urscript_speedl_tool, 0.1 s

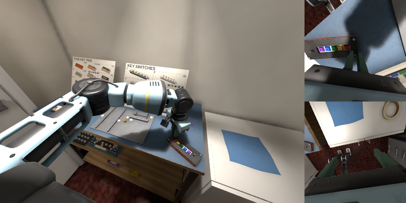R 454 270 81, 0 100 0, 95 0 -32, 110. L 114 437 317, 0 100 0, -42 0 91, 12. Base. Camera 471, 0 60 80, 100 0 0

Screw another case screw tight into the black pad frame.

speedl(in_tool([0.000, 0.000, 0.000, 0.00, 0.00, 0.00]), a=5) # right
rq_move(0) # right
speedl(in_tool([0.005, 0.007, -0.001, 0.00, 0.00, -2.00]), a=5) # left
rq_move(226) # left
set_base([0.000, 0.000, 0.00])
